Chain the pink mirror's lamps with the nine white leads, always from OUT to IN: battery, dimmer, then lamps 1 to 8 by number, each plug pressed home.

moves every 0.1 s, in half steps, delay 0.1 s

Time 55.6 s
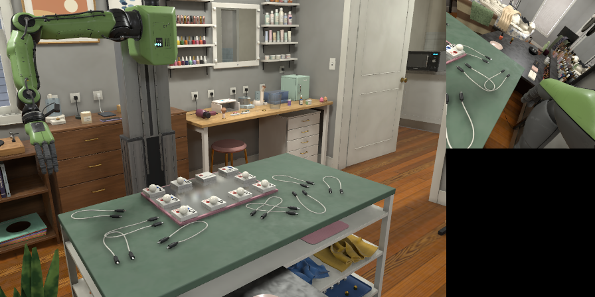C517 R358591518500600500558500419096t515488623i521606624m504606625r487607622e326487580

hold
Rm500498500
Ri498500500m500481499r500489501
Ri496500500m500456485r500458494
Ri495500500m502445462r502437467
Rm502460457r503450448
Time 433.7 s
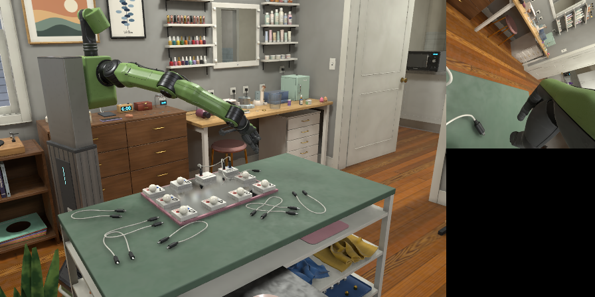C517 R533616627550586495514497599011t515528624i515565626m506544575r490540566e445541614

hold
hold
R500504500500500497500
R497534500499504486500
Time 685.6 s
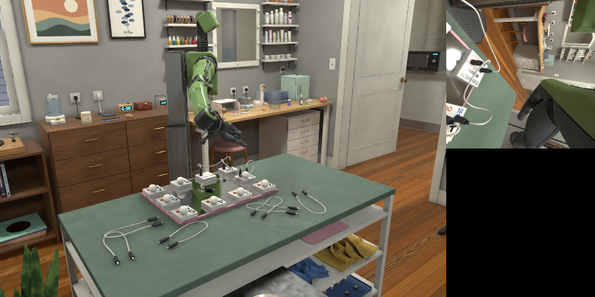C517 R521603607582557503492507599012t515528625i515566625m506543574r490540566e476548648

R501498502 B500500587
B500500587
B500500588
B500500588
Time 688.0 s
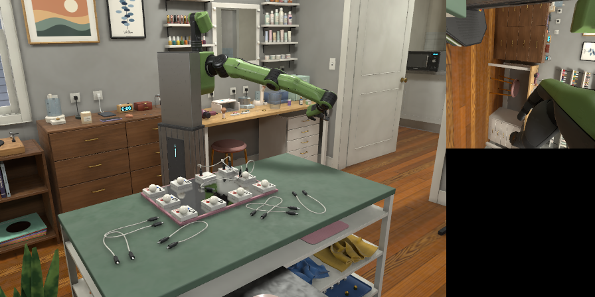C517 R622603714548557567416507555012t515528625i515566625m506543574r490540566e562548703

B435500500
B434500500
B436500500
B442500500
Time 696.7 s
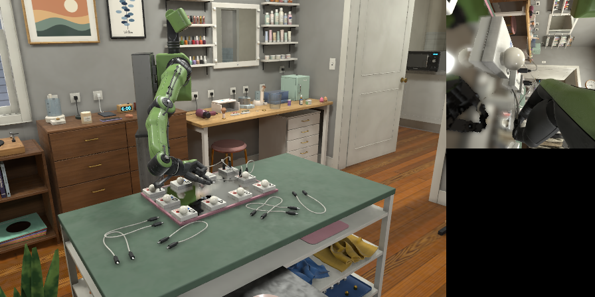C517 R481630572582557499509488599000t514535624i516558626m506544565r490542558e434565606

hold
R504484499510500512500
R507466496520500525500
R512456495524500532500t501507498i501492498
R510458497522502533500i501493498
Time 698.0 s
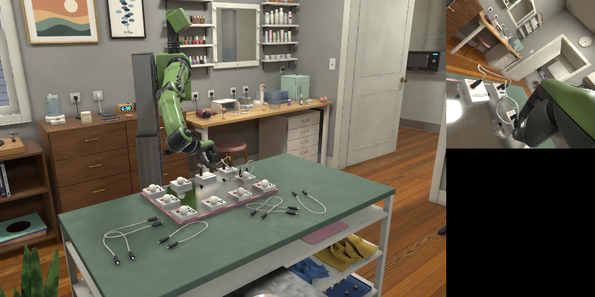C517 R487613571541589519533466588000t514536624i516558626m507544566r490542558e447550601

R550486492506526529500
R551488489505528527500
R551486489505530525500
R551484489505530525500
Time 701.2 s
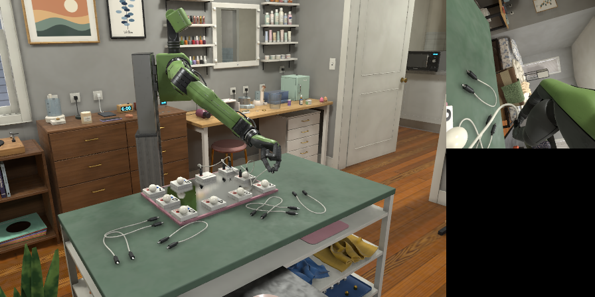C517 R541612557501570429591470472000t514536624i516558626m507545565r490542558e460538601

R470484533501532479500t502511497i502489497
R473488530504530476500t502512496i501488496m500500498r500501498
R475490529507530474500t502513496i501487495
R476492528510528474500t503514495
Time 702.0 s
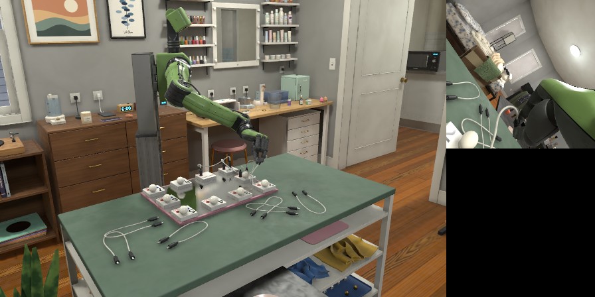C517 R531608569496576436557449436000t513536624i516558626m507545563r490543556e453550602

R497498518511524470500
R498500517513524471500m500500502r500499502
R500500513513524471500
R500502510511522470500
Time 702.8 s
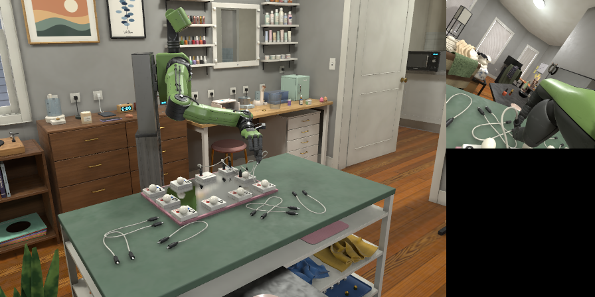C517 R531609575511586450508449415000t514536624i516558626m507545565r490542558e452564606

R505508503511524473500
R505508503510526471500
R507510505510526471500
R507510505511526473500
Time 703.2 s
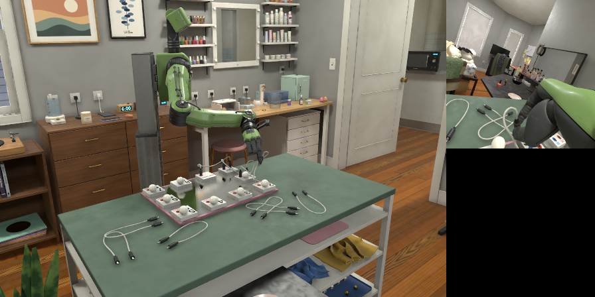C517 R532611576520587454484457411000t514536624i516558626m507545565r490542558e454571609

R508512504511526473500t502506499i501492498r500500501
R507510502511526473500
R505512503511528473500
R505512503510528474500
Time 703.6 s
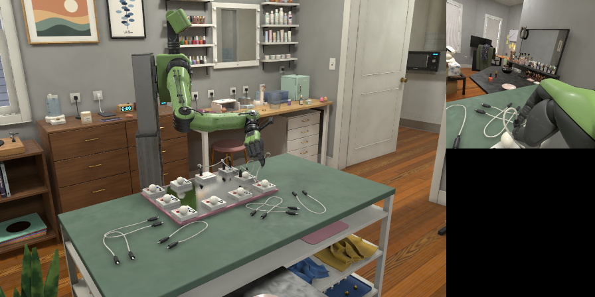C517 R534613577529585456459469414001t514535624i516557626m507545565r490542559e457578612

R505514503511528475500
R505514503509530477500
R507514505509530477500
R506512508509528477500
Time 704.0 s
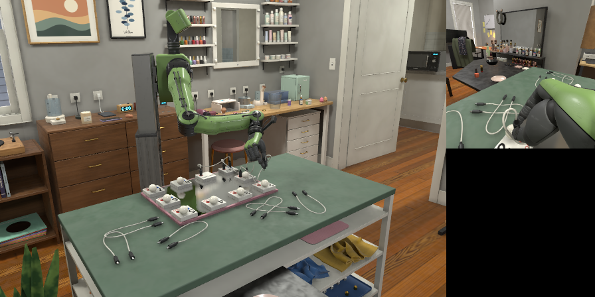C517 R536616578535582455438484423001t514535625i516557626m507545565r490542559e461582616

R504506505506518485500
R501502502
hold
hold
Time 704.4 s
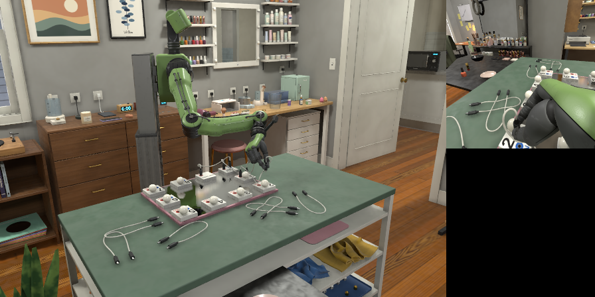C517 R537617579537580453427494432001t514535625i516557626m507545565r490542559e464585619

hold
Re498494501
R500496500
R498494501
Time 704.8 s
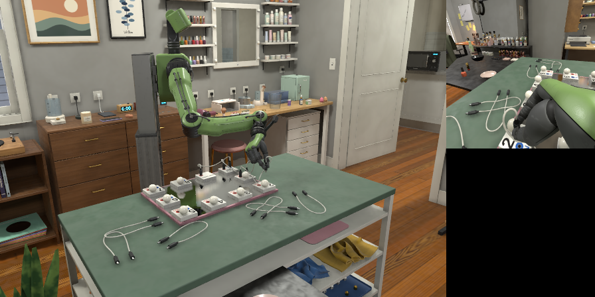C517 R537617578538580453427494432001t514535625i516557626m507545565r490542559e464585619

hold
hold
R500498500
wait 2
R499522498503502497500
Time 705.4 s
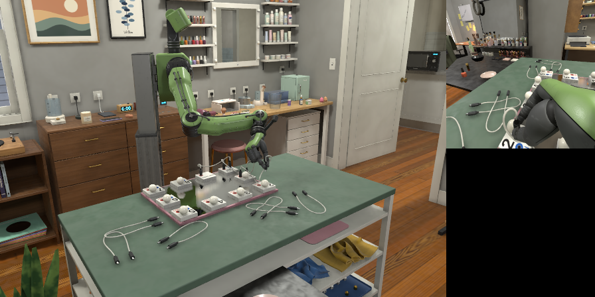C517 R537617579537580453427494432001t514535625i516557626m507545565r490542559e464584619

R499542496506502498500
R497550497504498499500
R497540497502492499500
R497528500502490499500
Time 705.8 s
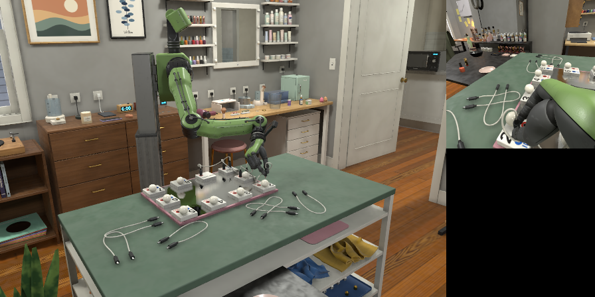C517 R537624578538581456428497431001t514535625i516557626m507545565r490542559e464586620

R498520501500490500500
hold
hold
hold
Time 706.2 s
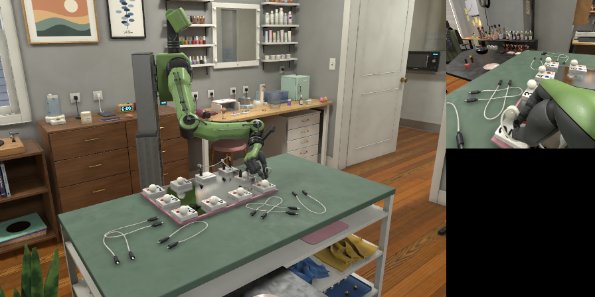C517 R536628578541581458431497427001t514535625i516557626m507545565r490542559e461587620

R500500500
hold
R500504500500498500500
R500504500
R500506500500498500500
R500504500500498500500
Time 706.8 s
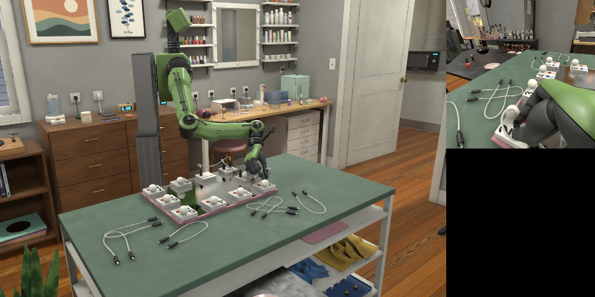C517 R536628578541581458432497427001t514535625i516557626m507545565r490542559e461587620

R500504500500498500500
R500504500500498500500
hold
Rt501509498i502491497r500500499
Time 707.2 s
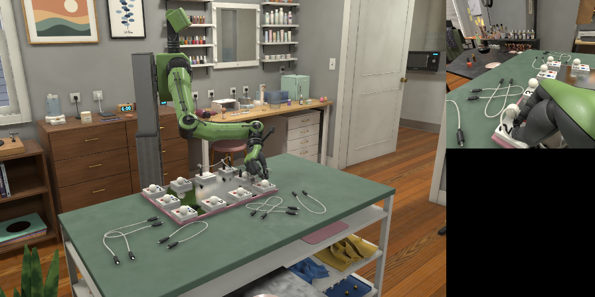C517 R536629578542581459433497426001t515535625i516557626m507545565r490542559e460587620

Rt501510497i502489496m500500499
Rt501511497i502488496r500501498
Rt501513496i501487496m500500498
Rt502518494i503482493
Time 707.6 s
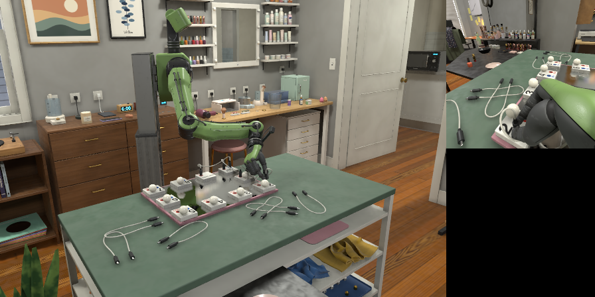C517 R537629578542581459433497426000t515535625i516557626m507545565r490543557e460587620

R499504498t502519493r500500499
R499506498500498500500i503481492
R498506501
R498506501
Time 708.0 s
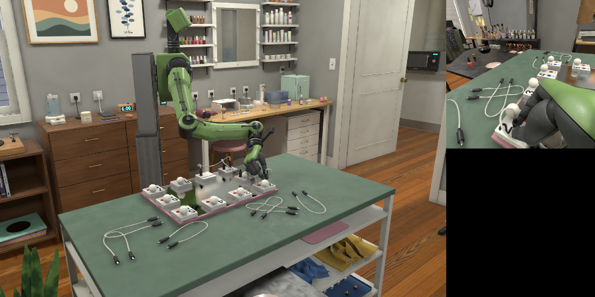C517 R536629578542581459434497425000t515536624i516556626m507545563r490543556e460587620

R499506498
hold
hold
hold
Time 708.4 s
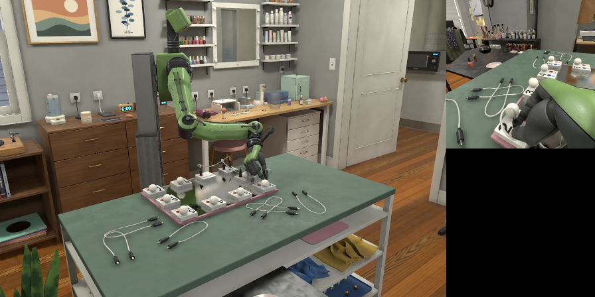C517 R536630578543581459434497425000t515536624i516556626m507545563r490543556e460587620

R500506500501498502500
R500508500
R499510498
R499510498500498500500
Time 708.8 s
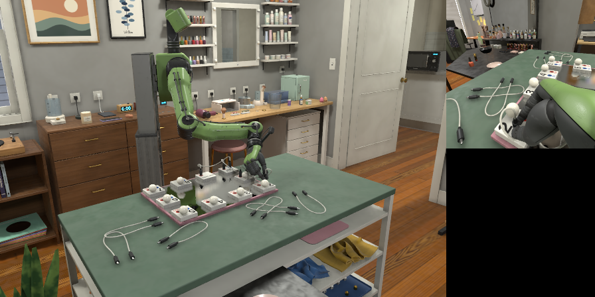C517 R536630578543581459434497425000t515536624i516556626m507545563r490543556e460587620

hold
hold
hold
R500510497501498502500
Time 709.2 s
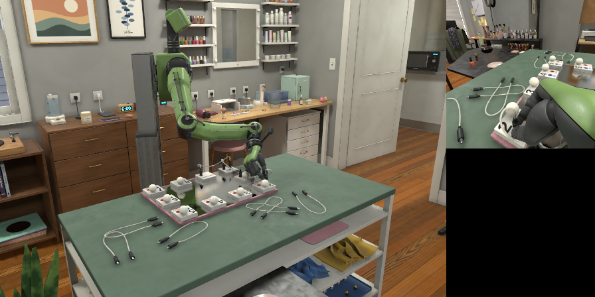C517 R536630578543581460435497424000t515536624i516556626m507545563r490543556e459587620

hold
R499510498
hold
R502506499
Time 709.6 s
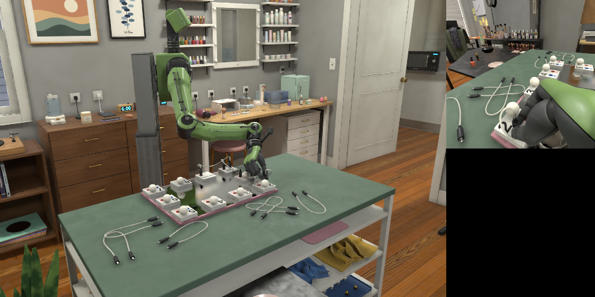C517 R536630578543581460436497424000t516536624i516556626m507545563r490543556e459587620

R502504499503502500500
Rt501513496i502488495m500500502r500499502
Rt500502498i500499498m500498504r500498506
R499504498t500494500i499507500m499499509r500498508
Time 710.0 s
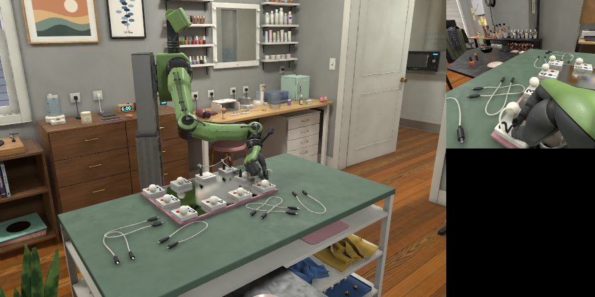C517 R536630578543581460435497424000t515536624i516557626m507545564r490542557e459587620

Rt500493500i499508500r500498507
Rt499493500i499507500m500500505r500500504
Rt499497500i499503500m500500502r500500502
Rm500500502
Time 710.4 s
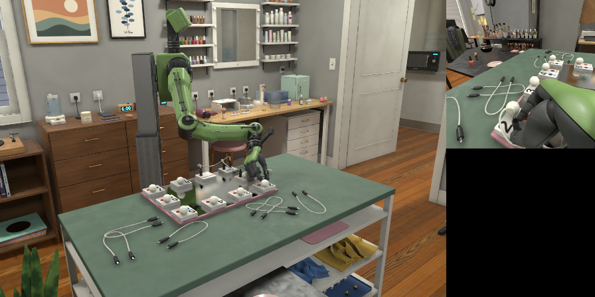C517 R536631578543581460435497424010t515529624i515564625m506543573r490540565e459587620

R500498500500500500500t500501500
R502494496500502500500i500499500
R503488495500504500500
R503490497
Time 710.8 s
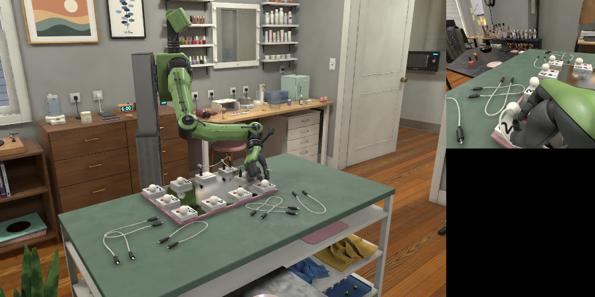C517 R537630577542581459434497425010t515529624i515565626m506543574r490540566e460587620

R503496500
hold
hold
R500498503t500502500i500498500
R501496504t501504499i501495499m500500499
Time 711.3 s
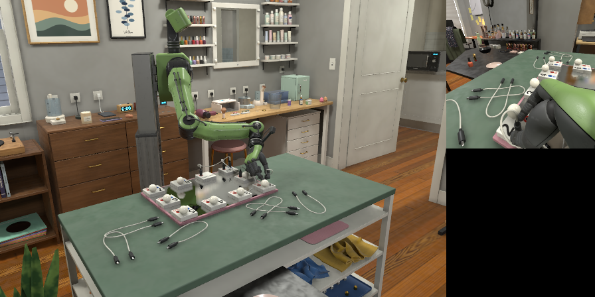C517 R537629577542581459434497425009t515529624i515564626m506543574r490540566e461587620

R501498504500498500500t500502500i500496500m500500499
R501498502t500503500i501495500m500501500
Rm500500501
Rt500503500i501495500
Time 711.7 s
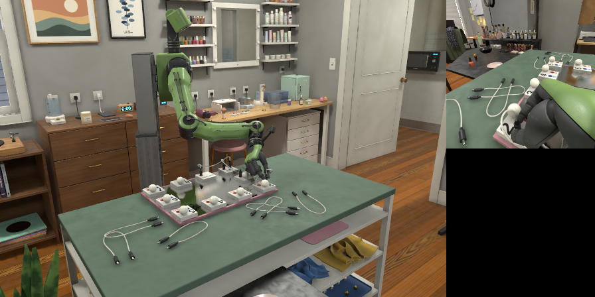C517 R537629578542581459434497425003t515533624i516559626m506544574r490540566e460587620

Rt500501501i499500500
Rt501507498i501492497m500500499r500500499
R500500500t501515495i502484494m500500497r500500497
Rt502520492i504479491
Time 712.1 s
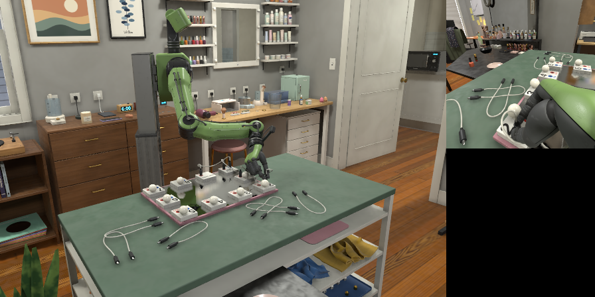C517 R537629578542581459434497425001t515534624i516557625m506544574r490540565e460587620

Rm500500497r500500497
Rt502519493m500500497r500500497
Rm500500497
Rm500500497r500500497
hold
R500502500m500500497r500501497
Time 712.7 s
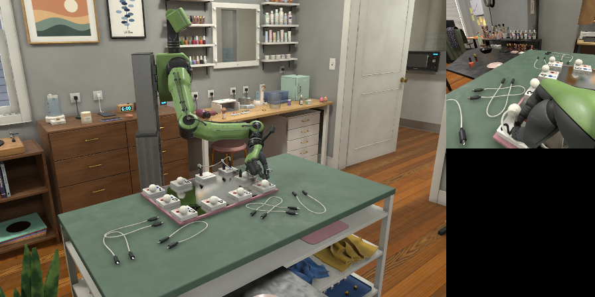C517 R537629578542581459434497425000t515535624i516556625m506544568r490540560e460587620

hold
R498504501500498500500m500500497r500501498
R500506500
R500506500500498500500m500500497r500501499
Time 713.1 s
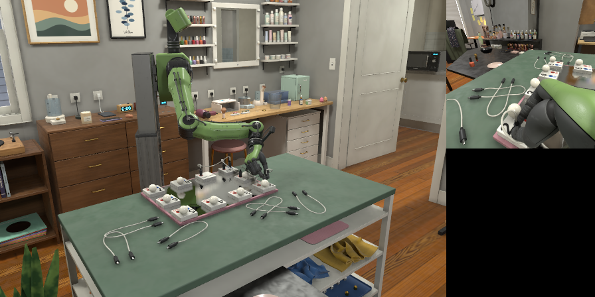C517 R537629578543581460435497424000t515535624i516556625m506544565r490541557e460587620

hold
hold
R497508500t502521492i504479491m500501499r500501499
R496510498t502522491i504477490
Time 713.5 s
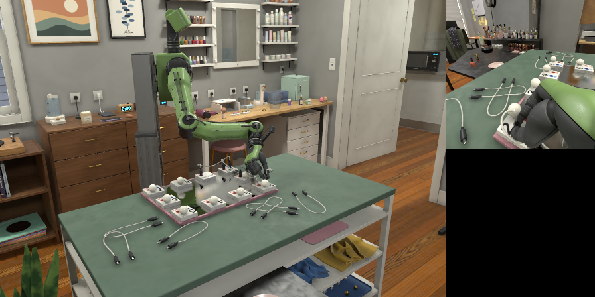C517 R537629578543581460435497424000t515535624i516556625m506544563r490542556e460587620

hold
hold
hold
R497512497t502524490i505475488
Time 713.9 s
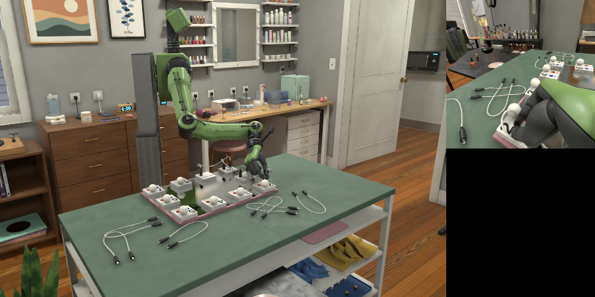C517 R537629578544580460435497424000t516535624i516556625m507545562r490543555e460587620

R495514497t502525490i505474488
R495516497501500502500i505474487
hold
R497516497
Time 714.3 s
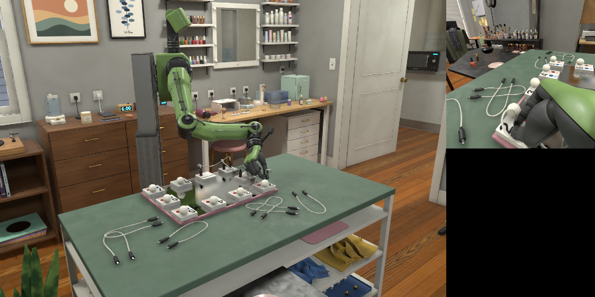C517 R537630578544580460435497424000t517535624i516556625m507545562r490543555e459587620

hold
R497514497501498502500
hold
hold
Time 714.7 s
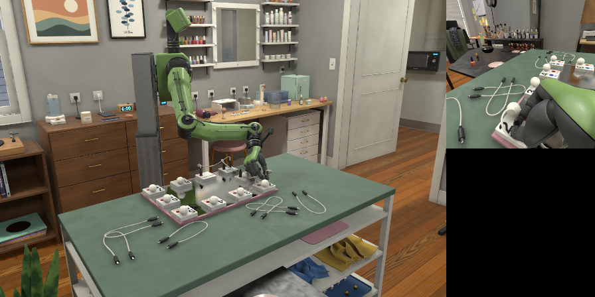C517 R537631578544581460436497423000t517535624i517555625m507545562r490543555e459587620

R499510498
R497512497
hold
R497512497
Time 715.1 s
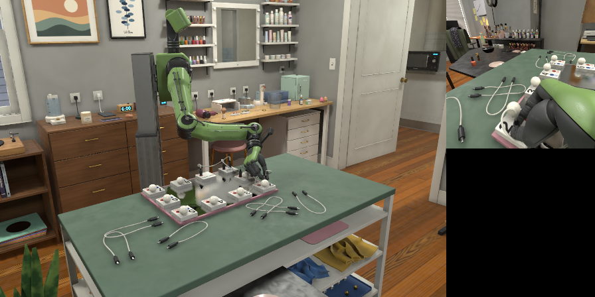C517 R537631578544580460436497423000t517535624i517555625m507545562r490543555e459587620

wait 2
R500508497
R502502496i505475488
Rt500518493i503482492m500500502r500499503
Rt499504498i501498498m500499507r500499505
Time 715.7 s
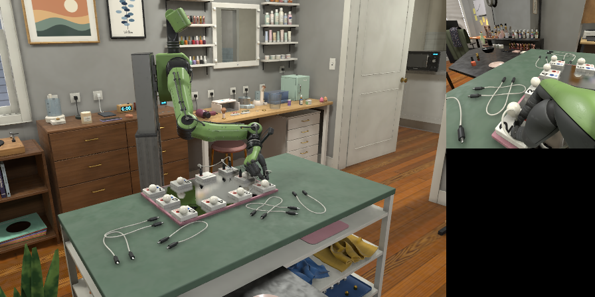C517 R537631578544581460436497423000t516535624i516556625m507545562r490543555e459587620

Rt499494500i499509500m500500507r500497507
Rt499492500i499510500m500499508r500498507
Rt498492501i498510501r500499505
Rt499496501i499504501m500499504r500500503
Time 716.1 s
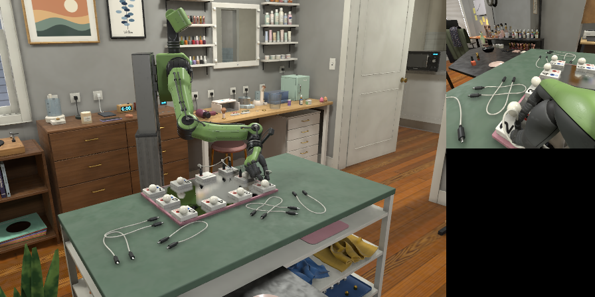C517 R537631577543581460436497423010t516529624i515564625m507544572r490540564e459587620

Rt500500501
R498496501t500501500i500499500
R497488503498500501500
R491476508496500501500
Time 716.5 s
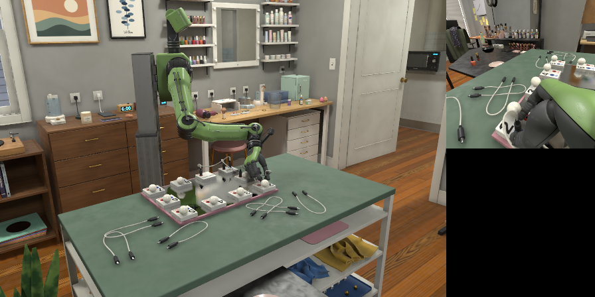C517 R537631577543581460436496423012t515528625i515567626m507543574r490540566e459587620

R483460517493502501500
R477450522491502505500
R487448506490492513500
R502450483489482525500
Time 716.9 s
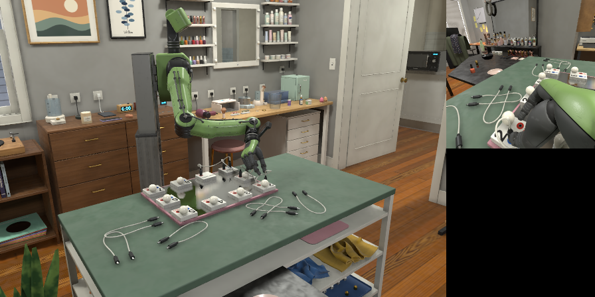C517 R533622580541579455436490424012t515528624i515566626m507543574r490540566e457584618

R510450468489478530500
R513448466490478532500
R515446464489476530500
R513444463489476530500
